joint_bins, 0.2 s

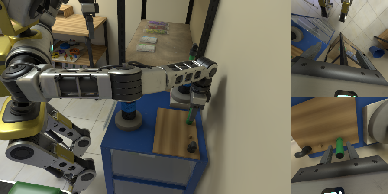R joints 100 31 -111 47 -73 85 -137, 597 -308 63, 0 0 -100, 48 87 0, 43. L joints 143 38 -98 118 -41 94 -102, 270 111 269, 0 0 -100, 0 100 0, 110. Torso joints 374. Base. Camera 208 -746 558, 30 73 -61, 94 -34 6

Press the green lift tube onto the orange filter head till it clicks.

128 128 128 128 128 128 128 22 128 128 128 128 128 128 128 255 128 128 128 128
